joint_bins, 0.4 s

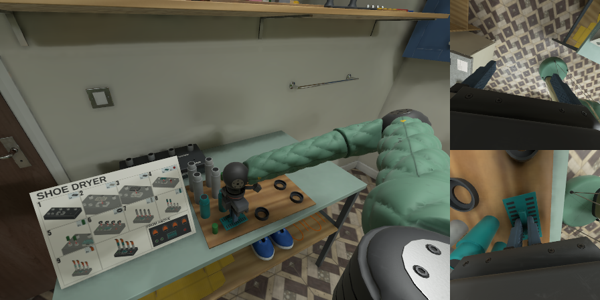R joints 88 76 -112 134 -108 73 -23, 506 -362 46, 0 0 -100, -99 10 0, 11. L joints 19 116 -7 102 118 -97 8, 528 693 540, 0 0 -100, 0 -100 0, 110. Torso joints 685. Base. Head -35 33. Camera 131 -51 665, 68 -49 -54, -58 -81 0

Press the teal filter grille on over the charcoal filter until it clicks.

156 132 145 135 164 156 122 0 127 128 129 128 128 128 128 255 127 128 128 128 128 128
